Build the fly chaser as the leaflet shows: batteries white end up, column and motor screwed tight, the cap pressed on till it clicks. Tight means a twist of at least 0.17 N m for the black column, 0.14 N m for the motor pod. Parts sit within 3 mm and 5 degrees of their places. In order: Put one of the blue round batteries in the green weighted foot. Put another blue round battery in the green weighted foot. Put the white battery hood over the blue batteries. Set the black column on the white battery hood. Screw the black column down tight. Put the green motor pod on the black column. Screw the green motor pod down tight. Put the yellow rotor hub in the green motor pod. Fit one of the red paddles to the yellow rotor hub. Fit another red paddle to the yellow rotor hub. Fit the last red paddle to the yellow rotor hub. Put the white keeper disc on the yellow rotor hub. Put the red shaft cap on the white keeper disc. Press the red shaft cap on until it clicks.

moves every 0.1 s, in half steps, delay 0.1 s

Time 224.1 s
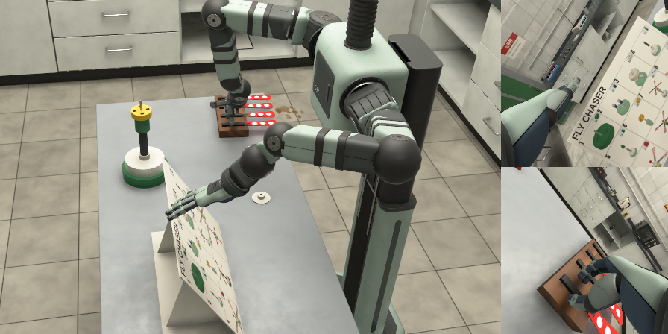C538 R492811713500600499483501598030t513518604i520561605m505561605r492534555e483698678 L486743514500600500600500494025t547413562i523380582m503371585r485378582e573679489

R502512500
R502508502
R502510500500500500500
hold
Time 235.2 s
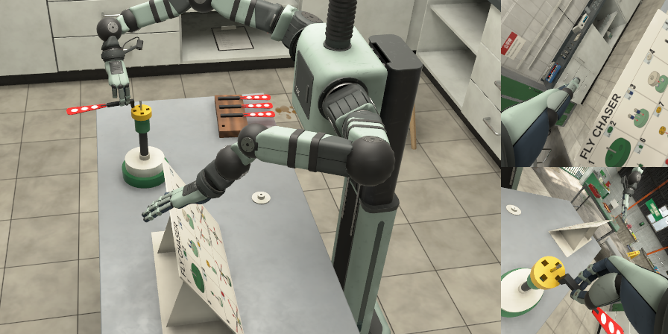C538 R417753648498600500529501404008t512526605i520546605m505547605r492536547e474686681 L473743513500600500600500494025t547413562i523380582m503371585r485378582e561679488

R512506499502508504500
R508508501
R504510500
R504510500
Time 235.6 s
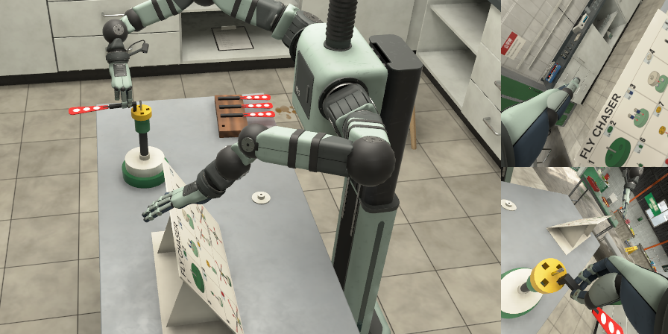C538 R418755647496600501525502403008t512526605i520546605m505547605r492536547e475681679 L473743512500600500600500494025t547413562i523380582m503371585r485378582e561679488

R502506502
hold
hold
R504498500
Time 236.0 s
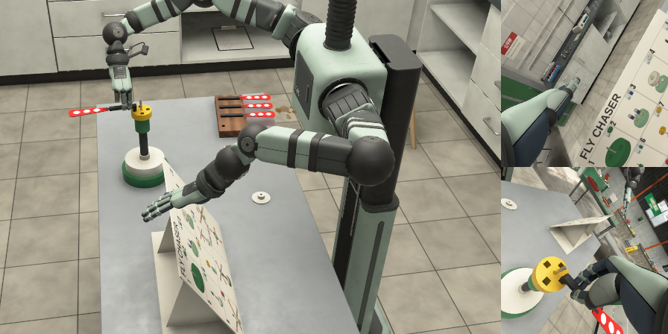C538 R418757647496600501525502403008t512526605i520546605m505547605r492536547e474682679 L473743513500600500600500494025t547413562i523380582m503371585r485378582e561679488

hold
hold
R504500500
R504502500
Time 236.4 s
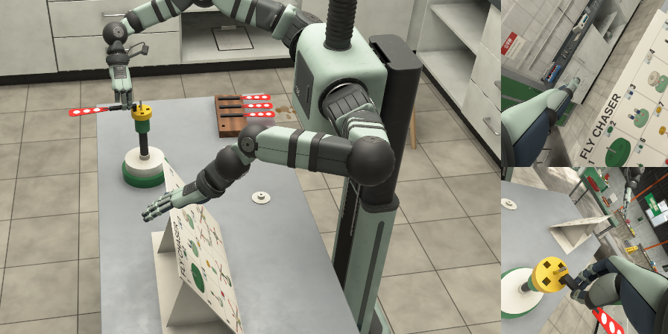C538 R418757647496600501525502403008t512526605i520546605m505547605r492536547e474682679 L473743513500600500600500494025t547413562i523380582m503371585r485378582e561679488

R504506502
R504508502
R504508502
R504508500t503513496i499495498m499496498
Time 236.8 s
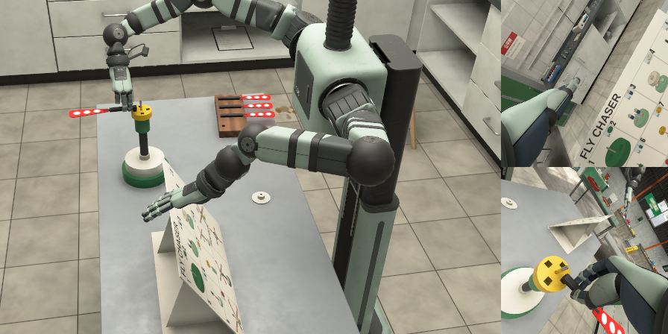C538 R418758647496600501525502403008t512526605i520546605m505547605r492536547e474682679 L473743513500600500600500494025t547413562i523380582m503371585r485378582e561679488

R504508500
hold
hold
hold
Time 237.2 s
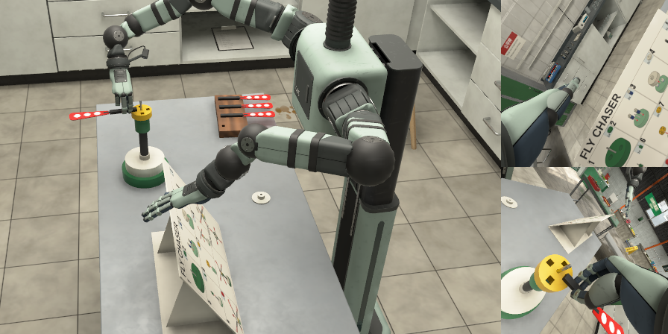C538 R418759647496600501525502403008t512527605i521547605m505547605r492536547e474683679 L473743513500600500600500494025t547413562i523380582m503371585r485378582e561679488

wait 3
R504500502500504500500
R501500506500510500500
R501498510500520500500
R503498512500530502500
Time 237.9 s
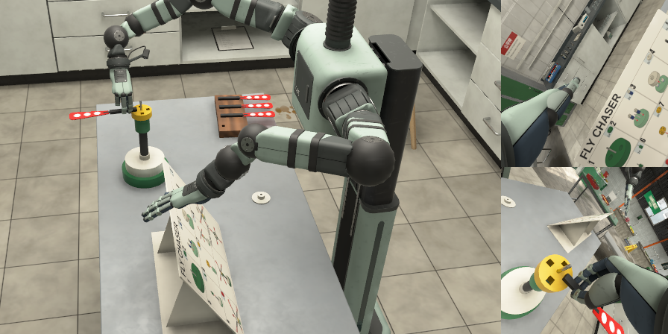C538 R418760647496600501522502402008t512527604i521547605m504547605r492536547e474683679 L473743513500600500600500494025t547413562i523380582m503371585r485378582e561679488

R505498516500542502500
R504498520500552500500
R508498523500558498500
R510500523500560500500
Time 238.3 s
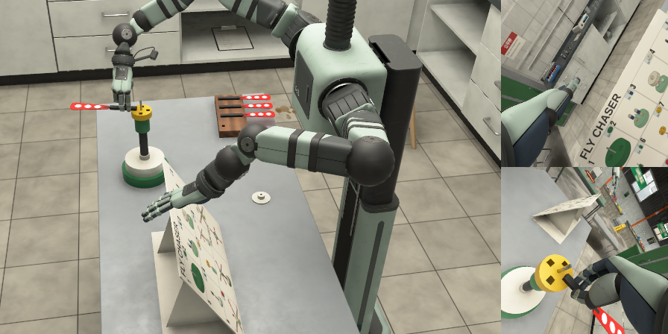C538 R418759651496600502493502400008t512527604i521547605m504547605r492536547e477675680 L473743513500600500600500494025t547413562i523380582m503371585r485378582e561679488

R514500521500560500500
R516500520500562500500
R518498520500562498500i498493498
R520500518500562498500
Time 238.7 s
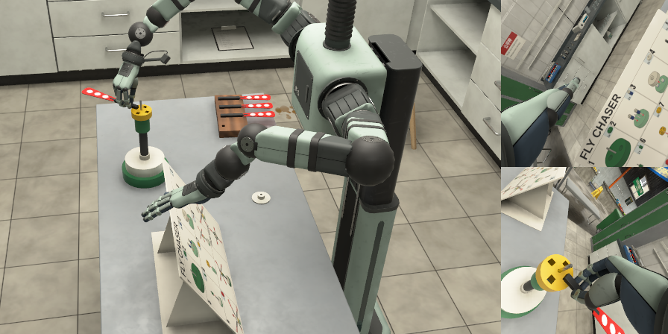C538 R419759655497600504452502413008t512527604i521547605m504547605r492536547e482665682 L473743513500600500600500494025t547413562i523380582m503371585r485378582e561679488

R523500514500562498500
R525500510500562500500
R525500508500558500500
R526500504500554500500
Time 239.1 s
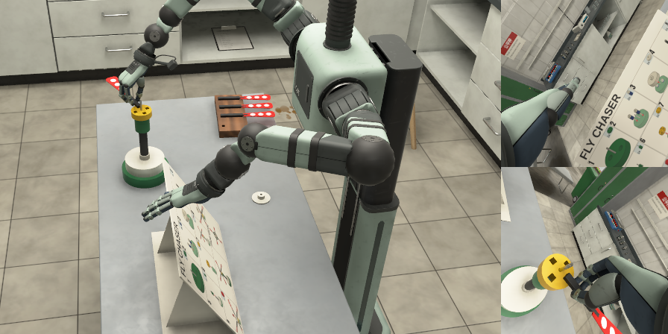C538 R422759660499600504418502442008t512527604i520547606m504547605r492536547e487658680 L473743513500600500600500494025t547413562i523380582m503371585r485378582e561679488

R522500502500546498500
R518500500500536498500
R512498497500524500500
R509500495500516500500
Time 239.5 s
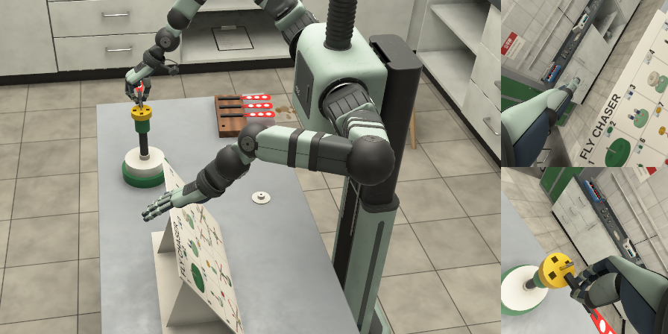C538 R426759661501600505404502473008t513527605i520548606m504546605r492536547e489654676 L473743513500600500600500494025t547413562i523380582m503371585r485378582e561679488

R507500495
hold
hold
hold
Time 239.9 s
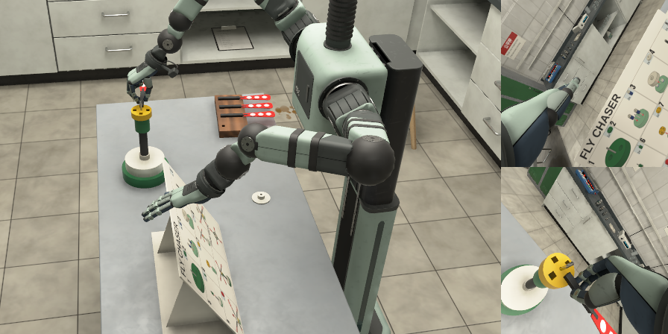C538 R427759661501600505402502480008t513527605i520548606m504546605r492536547e490653674 L473743513500600500600500494025t547413562i523380582m503371585r485378582e561679488

Rt501506498i499496498m500498499
Rt501500500i500499500m500499500
Rt500499500i500501500m500501500
hold
R502498496t500499500i500501500m500502500
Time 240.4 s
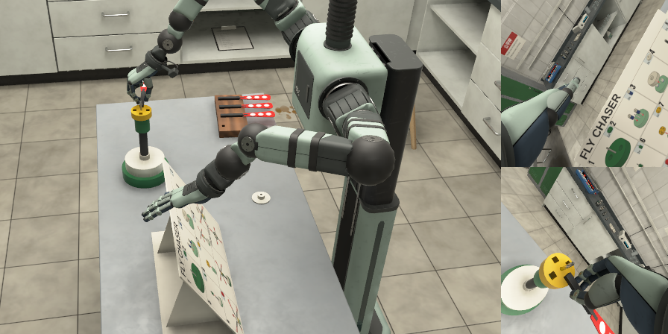C538 R427759661501600505402502480010t513525605i520548606m504547605r492536547e490653674 L473743513500600500600500494025t547413562i523380582m503371585r485378582e561679488

Ri500501500m500502500
Rt500495500i500506500m500505500
Rt500493500i500512499m500510500r500499504
Rt500492500i500515498m500511500r500498505
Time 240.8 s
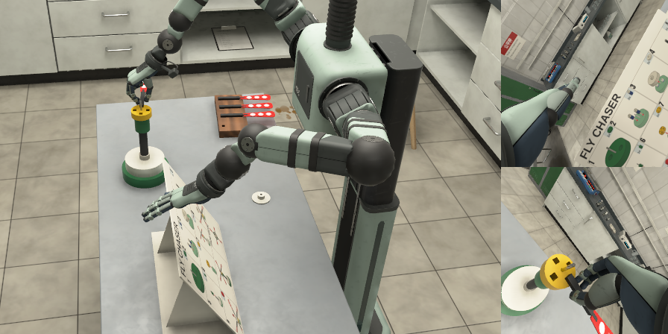C538 R427759661501600505402502479012t513524605i520550606m504549605r492536547e490653674 L473743513500600500600500494025t547413562i523380582m503371585r485378582e561679488

Rt500496500i500510499r500498506
Rt500499500i500502500m501504501r500499504
Rr500500503
Rm501501500r500500502
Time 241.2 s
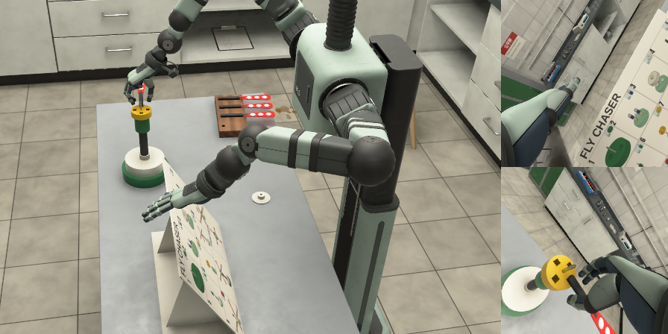C538 R427759660501600505402502479032t513517605i520564605m505560605r492534553e490653674 L473743512500600500600500494025t547413562i523380582m503371585r485378582e561679488

hold
R502496502i500499500
R502492502
R502482502
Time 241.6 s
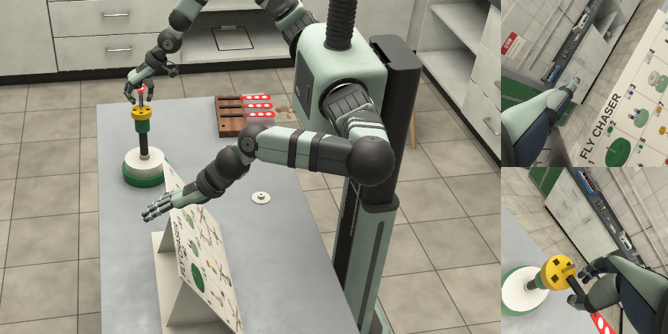C538 R427759660501600504402502479031t513518605i520561605m506561605r492534555e490653674 L473743512500600500600500494025t547413562i523380582m503371585r485378582e561679488

R502472502
R506462505500502500500
R511462509500506500500
R520470518500512500500
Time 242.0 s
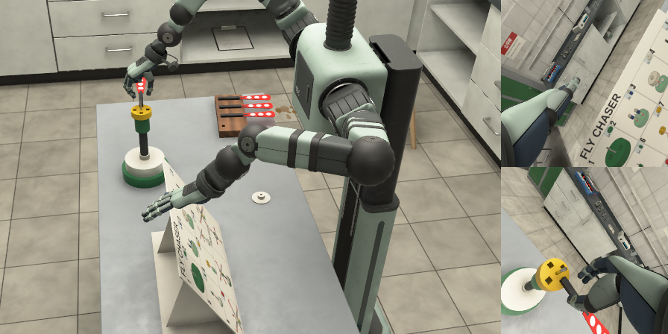C538 R427753661501600504402502480031t513518605i520561605m506561605r492534555e493650674 L473743512500600500600500494025t547413562i523380582m503371585r485378582e561679488

R531486531498518500500
R542504544498528502500
R555522557498536502500
R566536566498542502500
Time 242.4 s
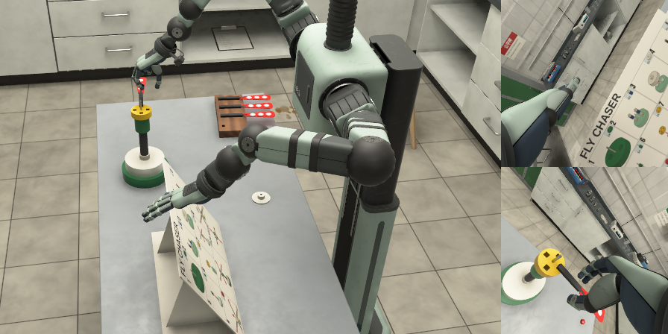C538 R434751668501600503400501496031t513518605i520561605m506561605r492534555e498646675 L473743512500600500600500494025t547413562i523380582m503371585r485378582e561679488

R572542573498546502500
R572544573498548500500
R572546571498548500500
R572552571500548500500
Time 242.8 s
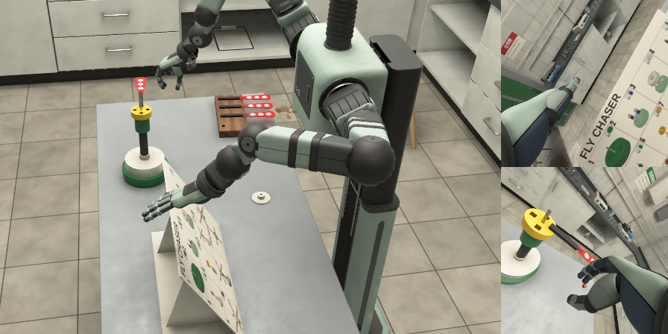C538 R448760682501600501404501529031t513518605i520561605m506561605r492534555e498646679 L473743513500600500600500494025t547413562i523380582m503371585r485378582e561679488

R572554571500548500500
R570556571500546500500
R568558568500546502500
R566560566500548502500
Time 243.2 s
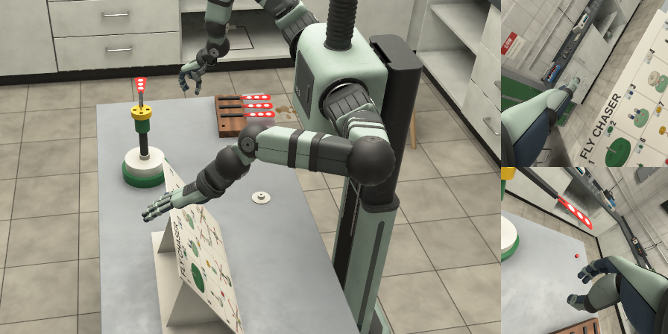C538 R463772697501600500419500559031t513518605i520561605m506561605r492534555e492653682 L473743512500600500600500494025t547413562i523380582m503371585r485378582e561679488

R566564566500548500500
R564564564500548500500e458576520
R562566564502548500500e464580525
R564566564502548500500e471582528
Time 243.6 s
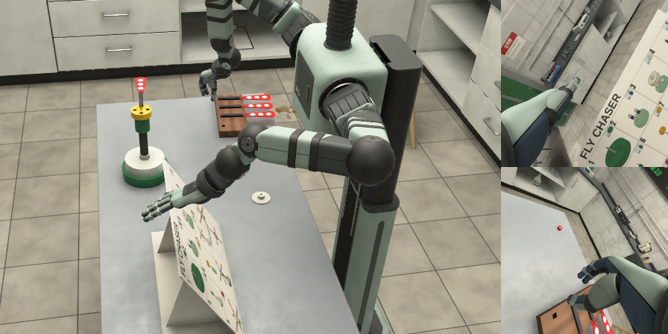C538 R474783709500600499441500581031t513518605i520561605m506561605r492534555e482668686 L473743513500600500600500494025t547413562i523380582m503371585r485378582e561679488

R563564562500546500500
R555556553500540500500
R546548544500534500500
R535534533500526498500
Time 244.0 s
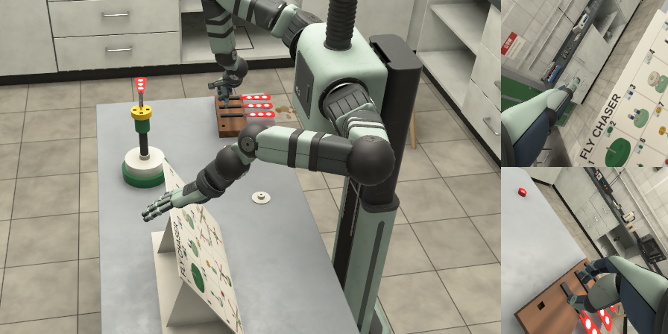C538 R487798722500600500473500596031t513518605i520561605m506561605r492534555e479684693 L473743513500600500600500494025t547413562i523380582m503371585r485378582e561679488

R524522522500516500500
R513510511500508500500
R506504505
hold
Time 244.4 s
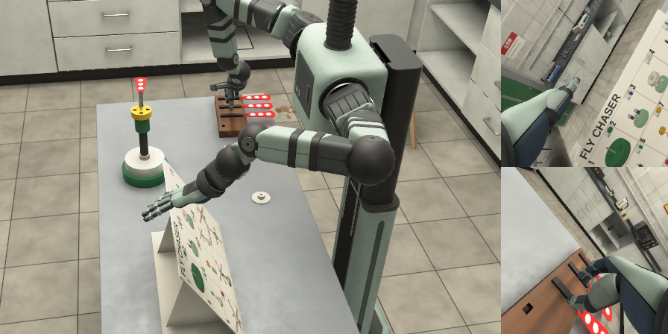C538 R492802727500600499483501599031t513518605i520561605m506561605r492534555e479690696 L473743513500600500600500494025t547413562i523380582m503371585r485378582e561679488

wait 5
R500498500
hold
R500500500
hold
